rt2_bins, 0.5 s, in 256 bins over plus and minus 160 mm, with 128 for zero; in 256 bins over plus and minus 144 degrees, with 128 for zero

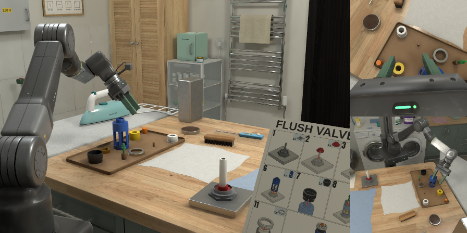R 776 52 1001, 15 -57 -81, -97 -26 1, 64. Base. Camera -639 -662 1395, 90 35 -26, 36 -93 -1

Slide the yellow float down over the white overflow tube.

0 153 158 81 128 128 128 108 128 128 128
